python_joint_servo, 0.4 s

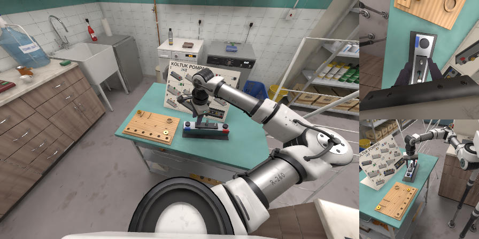R joints 70 95 -82 118 -82 94 -59, 658 -77 1001, 0 0 -100, 95 31 0, 43. Torso joints 673. Camera 248 2 1462, 66 1 -75, 2 -100 0
arm.servo_j([1.220, 1.667, -1.433, 2.063, -1.424, 1.645, -1.026])
arm.gripper.move(0.043)
torso.move(0.673)

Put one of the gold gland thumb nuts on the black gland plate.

arm.servo_j([1.003, 1.619, -1.466, 2.126, -1.475, 1.630, -1.362])
